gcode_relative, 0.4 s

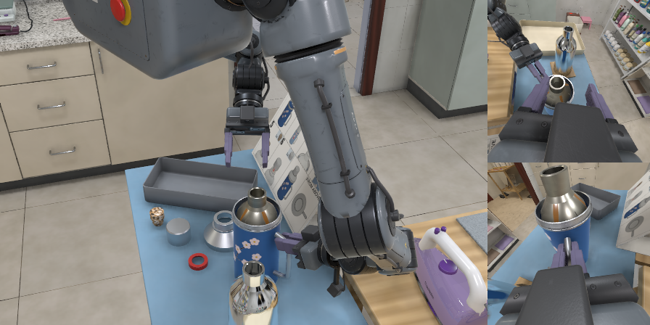R 202 -109 168, -9 90 -42, 100 9 0, 13. L 205 22 320, -58 -62 -52, -73 68 0, 70. Base. Camera -444 -719 1030, 53 61 -59, 75 -66 -1

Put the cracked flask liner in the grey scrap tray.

T1 G91 G1 X0.0 Y0.0 Z0.0 A0.0 B0.0 C0.0 S0.0
T2 G91 G1 X18.5 Y-11.7 Z4.9 A-2.4 B2.4 C-0.8 S70.2
